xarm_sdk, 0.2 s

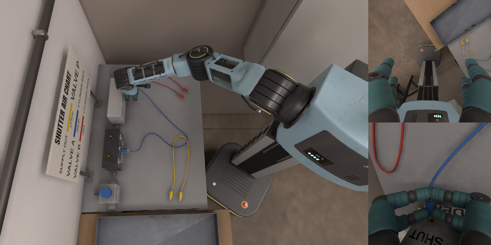R 102 -736 890, -29 -18 -94, 80 48 -34, 0, tips 19 -4 107, 19 6 107, -19 10 107, -19 -10 107. L 408 -9 1366, 0 0 -100, 0 -100 0, 112, tips 19 66 131, 19 -66 131, -19 -66 131, -19 66 131. Base. Camera 445 -291 1847, -33 -15 -93, -56 83 6
right.set_servo_cartesian([102.3, -735.6, 890.1, -159.9, 0.3, 121.2])
right.set_gripper_position(0)
right.move_thumb(18.6, -4.3, 107.3)
right.move_index(18.6, 5.6, 107.3)
right.move_middle(-18.6, 10.1, 107.3)
right.move_ring(-18.6, -9.9, 106.9)
left.set_servo_cartesian([408.4, -8.8, 1366.4, 180.0, 0.0, 0.0])
left.set_gripper_position(850)
left.move_thumb(18.6, 66.1, 131.0)
left.move_index(18.6, -66.1, 131.1)
left.move_middle(-18.6, -66.1, 131.1)
left.move_ring(-18.6, 66.1, 131.0)
base.move(0.0, 0.0, 0.0)

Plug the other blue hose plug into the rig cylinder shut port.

right.set_servo_cartesian([108.5, -742.9, 889.9, -159.9, 0.2, 121.2])
right.move_thumb(18.6, 9.6, 95.4)
right.move_index(18.6, -13.4, 87.5)
right.move_middle(-18.6, -7.8, 89.1)
right.move_ring(-18.6, 9.1, 88.9)
left.set_servo_cartesian([411.2, -13.2, 1365.6, 180.2, 0.1, 0.0])
base.move(0.1, -0.3, 0.1)
